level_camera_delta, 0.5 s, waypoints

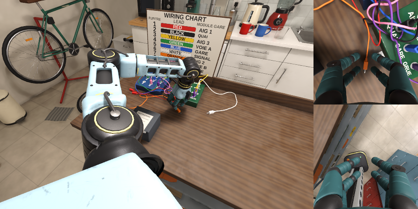R 430 339 -205, 0 100 0, 18 0 -98, 25, tips 19 -20 131, 19 20 131, -19 20 131, -19 -20 131. L 100 492 523, -12 98 17, 81 0 59, 24, tips 18 20 131, 19 -20 131, -19 -20 131, -19 20 131. Base. Head 66 44. Camera 534, 0 69 72, 100 0 0

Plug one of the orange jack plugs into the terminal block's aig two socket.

R500500500500500500499t500500500i500501500m500500500r500500500 L498523506507511504488t500494500i500507500m500507500r500494500 B500500500 E499500
